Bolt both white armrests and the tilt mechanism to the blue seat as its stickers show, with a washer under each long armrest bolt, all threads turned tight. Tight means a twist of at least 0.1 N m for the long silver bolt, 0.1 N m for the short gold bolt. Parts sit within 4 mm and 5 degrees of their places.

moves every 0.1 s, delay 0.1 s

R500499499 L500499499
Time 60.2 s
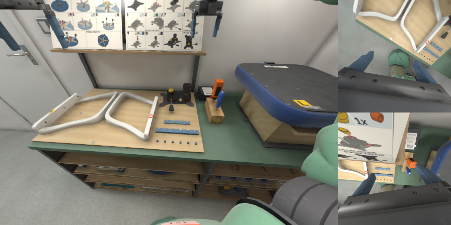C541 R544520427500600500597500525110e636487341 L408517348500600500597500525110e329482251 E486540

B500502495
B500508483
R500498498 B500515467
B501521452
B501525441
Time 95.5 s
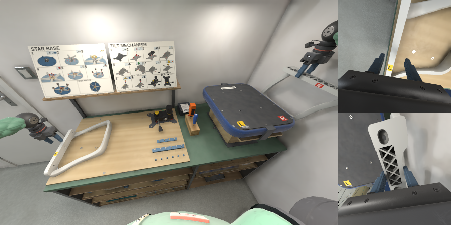C543 R694578412507600501598493517046e689541285 L310667360506600501598494516055e305562243 E494543

R499539498499500501500
R499541498498500502500
R500539499498500503500
R500539498498500503500
R500535498
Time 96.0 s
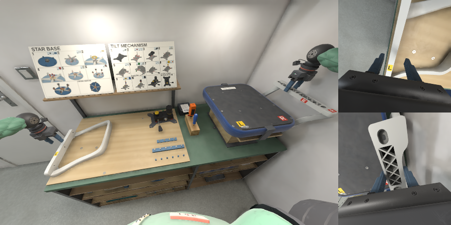C543 R694602412500600500599500517046e690546284 L310667360506600501598494516055e306562243 E494543

R500530498
R499516498
hold
hold
hold
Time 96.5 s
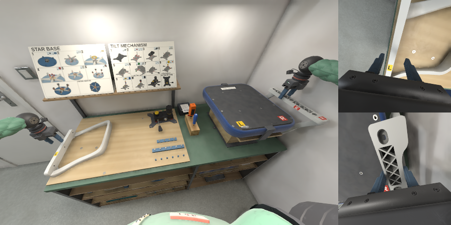C543 R694611412501600499599500517046e689547285 L310667360506600501598494516055e305562243 E494543

hold
hold
R500496499
hold
R500496498
hold
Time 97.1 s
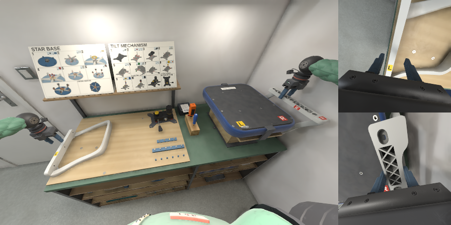C543 R694611412501600499599500517046e690547285 L310667360506600501598494516055e306562243 E494543

hold
hold
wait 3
R495504508
R490513516
R486517520
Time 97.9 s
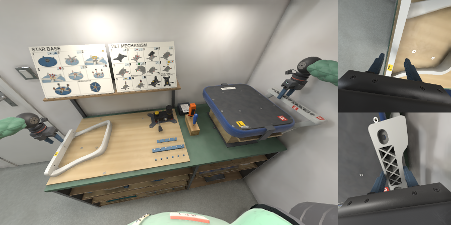C543 R692615416500600500599500517046e688547289 L310667361506600501598494516055e305562244 E494543

R487516520
R489514517
R492511512
R495506506e491498520
R497502502e493497515
